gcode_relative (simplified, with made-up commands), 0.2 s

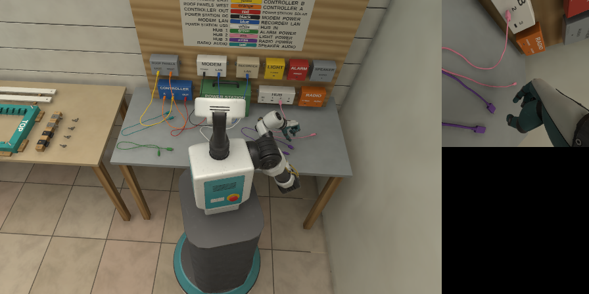R 332 -478 909, -36 -34 -87, 65 -76 2, 16, tips 15 25 124, 15 69 125, 6 44 74, -10 40 66, -22 39 59. Base. Camera -588 123 2168, 59 -13 -80, -20 -98 1

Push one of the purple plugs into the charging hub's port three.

G91 G1 X-3.1 Y-2.0 Z-16.7 A-0.3 B-0.5 C-1.7 S16.5
